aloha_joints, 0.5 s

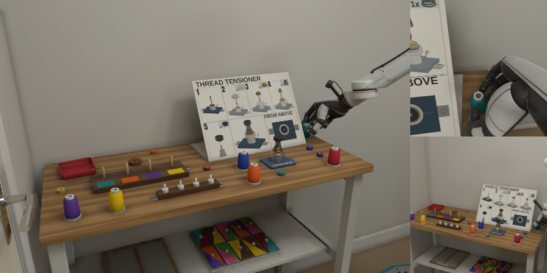R joints -8 -1 131 -83 20 136, 639 46 892, 44 35 -83, 62 -78 0, 25, tips 24 35 154, 24 99 157, 9 62 105, -14 57 94, -30 56 85. Torso joints 386. Base. Camera 91 1383 1378, 59 -73 -34, -78 -62 -2
[-0.132, -0.018, 2.286, -1.445, 0.341, 2.375, 0.18, 0.024, 0.035, 0.154, 0.024, 0.099, 0.157, 0.009, 0.062, 0.105, -0.014, 0.057, 0.094, -0.030, 0.056, 0.085, 0.386, 0.000, 0.000, 0.000]

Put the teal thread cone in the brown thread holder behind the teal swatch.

[-0.133, -0.019, 2.286, -1.442, 0.344, 2.373, 0.14, 0.023, 0.036, 0.154, 0.024, 0.093, 0.157, 0.008, 0.062, 0.105, -0.014, 0.058, 0.094, -0.030, 0.056, 0.085, 0.386, 0.000, 0.000, 0.000]
